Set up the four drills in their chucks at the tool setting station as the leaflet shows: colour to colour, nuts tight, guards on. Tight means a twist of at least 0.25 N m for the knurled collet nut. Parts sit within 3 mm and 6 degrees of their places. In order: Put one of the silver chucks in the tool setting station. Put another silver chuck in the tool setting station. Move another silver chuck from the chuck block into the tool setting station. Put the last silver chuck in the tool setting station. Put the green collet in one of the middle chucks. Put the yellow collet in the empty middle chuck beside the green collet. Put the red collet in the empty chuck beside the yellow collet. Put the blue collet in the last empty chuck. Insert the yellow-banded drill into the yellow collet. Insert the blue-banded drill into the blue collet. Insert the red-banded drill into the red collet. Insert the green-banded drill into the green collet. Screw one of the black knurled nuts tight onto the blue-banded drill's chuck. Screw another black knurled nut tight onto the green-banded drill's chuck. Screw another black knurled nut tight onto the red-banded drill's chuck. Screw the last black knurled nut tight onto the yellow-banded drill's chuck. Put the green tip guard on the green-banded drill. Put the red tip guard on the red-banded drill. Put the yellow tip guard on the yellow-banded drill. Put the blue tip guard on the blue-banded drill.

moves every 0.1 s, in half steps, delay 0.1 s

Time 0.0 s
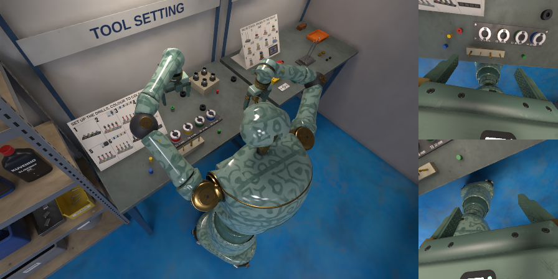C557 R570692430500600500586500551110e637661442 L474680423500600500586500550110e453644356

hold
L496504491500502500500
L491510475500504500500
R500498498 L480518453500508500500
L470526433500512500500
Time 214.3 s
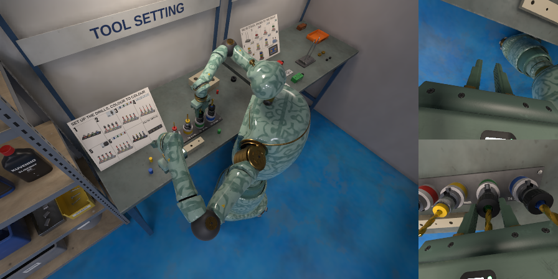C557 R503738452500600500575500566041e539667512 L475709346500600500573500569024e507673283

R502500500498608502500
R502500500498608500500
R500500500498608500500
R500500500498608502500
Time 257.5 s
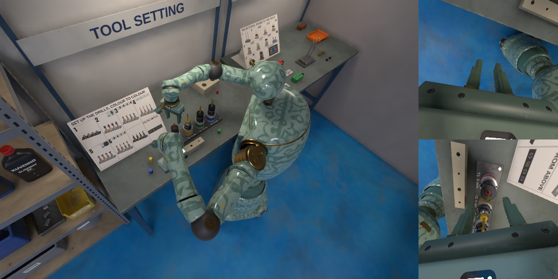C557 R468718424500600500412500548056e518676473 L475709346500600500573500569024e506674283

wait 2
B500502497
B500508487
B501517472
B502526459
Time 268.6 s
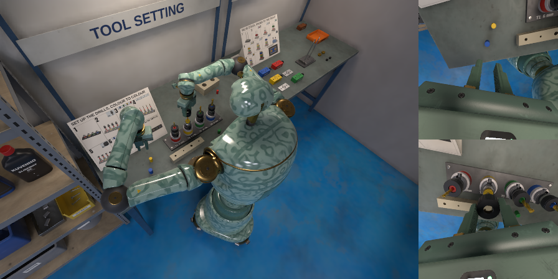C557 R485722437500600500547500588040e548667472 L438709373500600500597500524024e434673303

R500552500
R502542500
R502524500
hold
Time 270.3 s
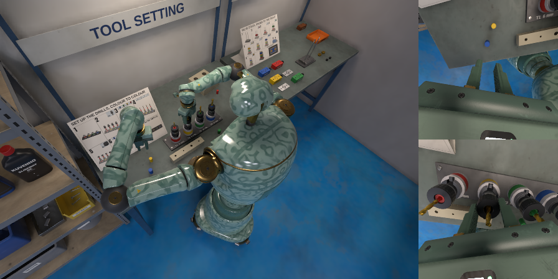C557 R485736437500600500547500588040e547675473 L438709373500600500597500524024e434674303

R502502500
R502504500
hold
R500502500
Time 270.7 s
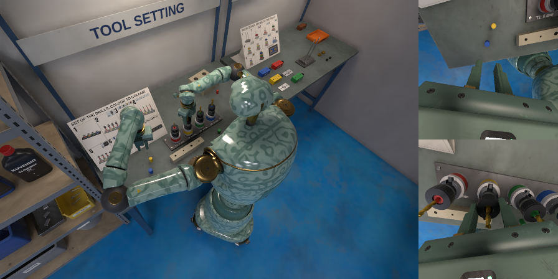C557 R485737437500600500547500588040e547676473 L438709373500600500597500524024e434674303

R500502500
R502502500
R502502500
R502502500
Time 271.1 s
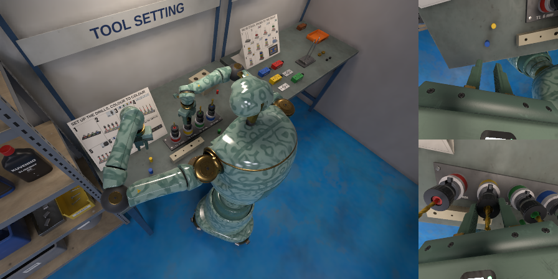C557 R485738437499600500547500588040e547676473 L438709373500600500597500524024e434674303

R502504498502500500500
R502506498
R500498500500500500500
hold
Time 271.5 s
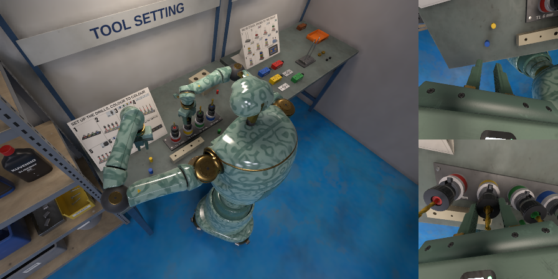C557 R485738438499600500547500588040e547676473 L438709373500600500597500524024e434673303

hold
hold
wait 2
R502498498500548500500
R502498500500598500500
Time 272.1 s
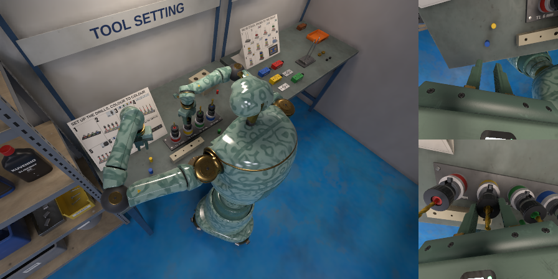C557 R485738438499600500551500586040e547676473 L438709373500600500597500524024e434674303

R502498498500614500500
R502498498500616500500e498528500
R502498498500616502500
R500500498500616502500
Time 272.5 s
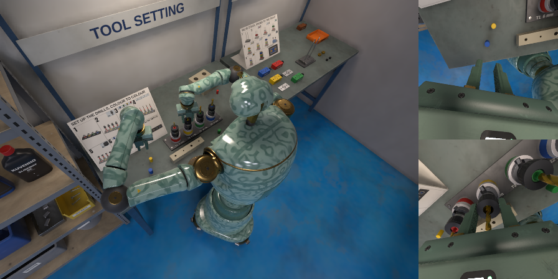C557 R485738438501600501599499516040e547680473 L438709373500600500597500524024e434674303

R500500498500614502500
R500500498500614502500e502532500
R502500498500616502500
R502500498500616502500
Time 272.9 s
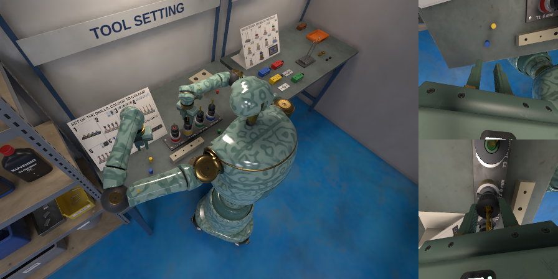C557 R485738438501600501575500434040e547686473 L438709373500600500597500524024e434673303

R502500498500616502500e499534496
R499500496500616502500
R499500496500614502500e499520496
R501500496498614500500e500506500
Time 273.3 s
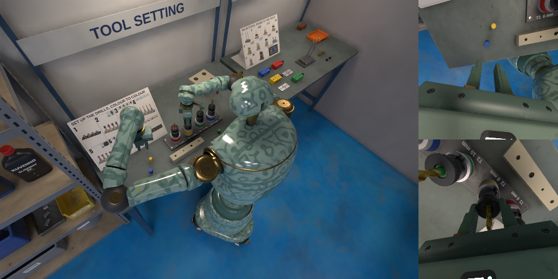C557 R485738438501600501496501400040e547693472 L438709373500600500597500524024e434673303

R501500496498616500500e500504500
R499500496500616500500e500502500
R499498496500614500500e500502498
R499500496500614502500e500502500
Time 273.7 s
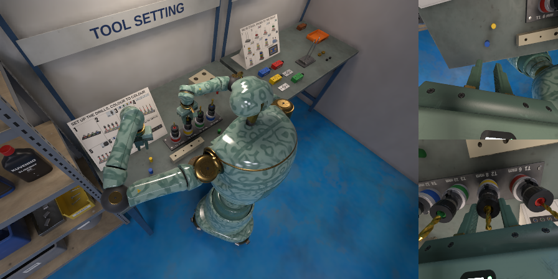C557 R485738437501600500420500439040e547694472 L438709373500600500597500524024e434674303

R500500498500616502500e500498500
R500500498500616500500e500498500
R500500498500614500500e498502498
R500500498500610500500e498502498
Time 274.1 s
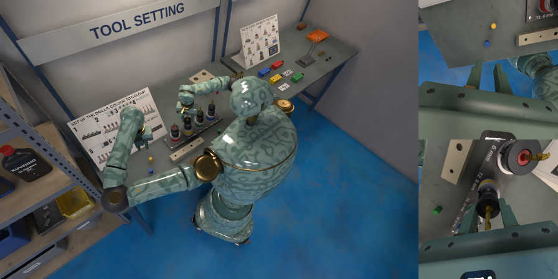C557 R485738437500600499403500523040e547694472 L438709373500600500597500524024e434673303

R500500498500588500500
R500500498500560500514e500496500
R500500498500532500512
hold
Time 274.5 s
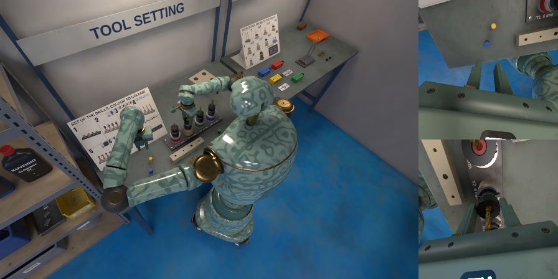C557 R485738437500600500432500573054e547694472 L438709373500600500597500524024e434673303

hold
R502498500
R502498500500500500500
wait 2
R502500500500450500500
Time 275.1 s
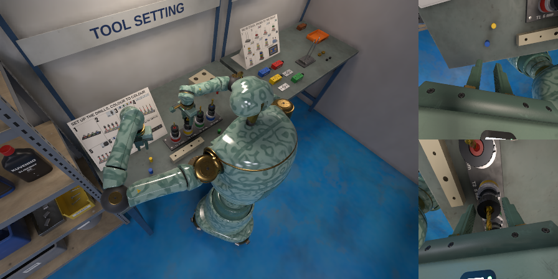C557 R485738437500600500433500574052e547694472 L438709373500600500597500524024e434673303

R502500500500402500500
R502498500500386500500
R500498500500384500500
R500498500500384500500
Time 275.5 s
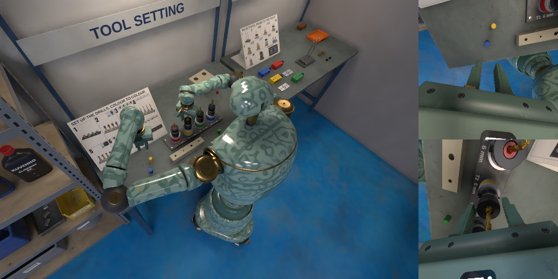C557 R485738437500600500403500524052e547689473 L438709373500600500597500524024e434673303

R502498500500384498500
R502498502500384498500
R500500500498384500500
R500500500498384500500e500482500
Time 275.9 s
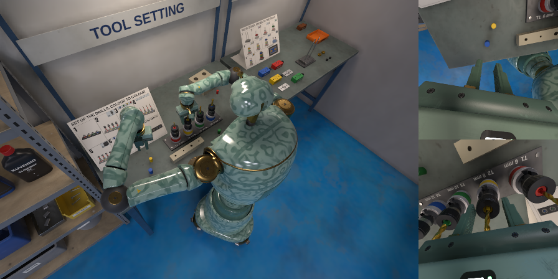C557 R485738437501600500420501440052e547682473 L438709373500600500597500524024e434673303

R500498500500384500500
R502498500500384500500
R502498500500384500500
R502498500500384498500
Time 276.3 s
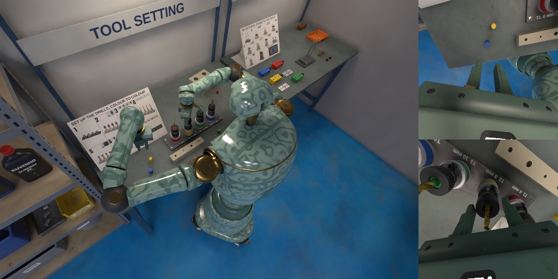C557 R485738437501600500496500400052e547677473 L438709373500600500597500524024e434674303

R500498500500384498500
R500500500500384500500
R500500500500384500500e502492500
R500498500500384500500
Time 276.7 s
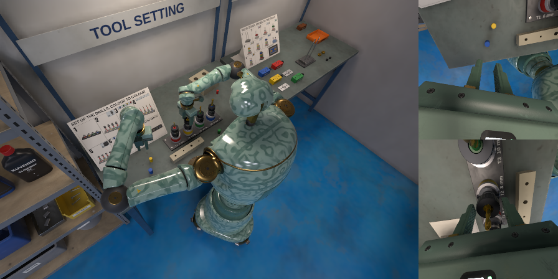C557 R485738437501600501575500434052e547672472 L438709373500600500597500524024e434674303

R502498500500384498500
R502498500500384498500
R500498500500384498500
R500500500500384498500
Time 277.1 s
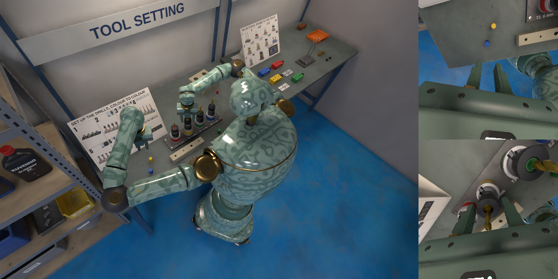C557 R485738437500600501598500517052e547669471 L438709373500600500597500524024e434673303

R500500500500388500500
R500498500500412500500
R502498500500440500500
R502500500500468500500
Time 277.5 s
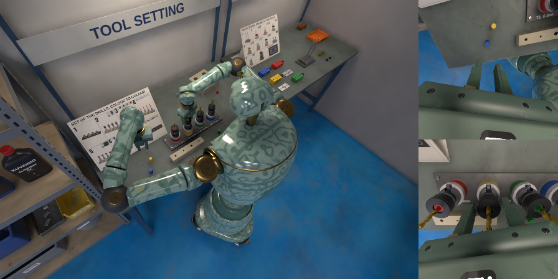C557 R485738437500600501556500583052e547666470 L438709373500600500597500524024e434673303

R500500500500490500460
R500498500500500500460
R502498498500500500460
R502498498500500500490
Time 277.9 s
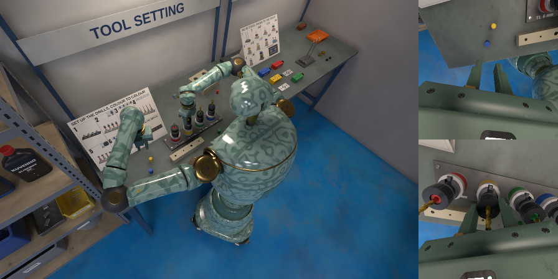C557 R485738437499600500544500590039e547666470 L438709373500600500597500524024e434673303

R502498498500500498490
R502498498500500498490
hold
hold
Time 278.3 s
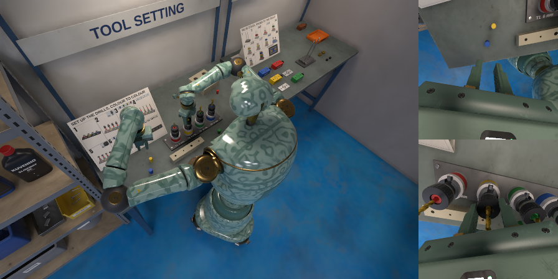C557 R485738437500600500543500590040e547666470 L438709373500600500597500524024e434673303

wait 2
R502498500500550500500
R502498500500600500500
R502498498500616500500e501518506
R502498498500616502500
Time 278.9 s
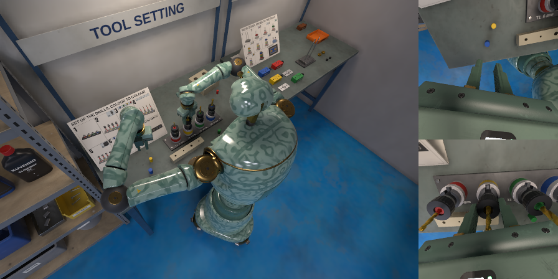C557 R485738437500600501573500568040e547666470 L438709373500600500597500524024e434673303

R500500498498616502500
R500500498498616502500
R500498498500616502500
R500498498500616502500
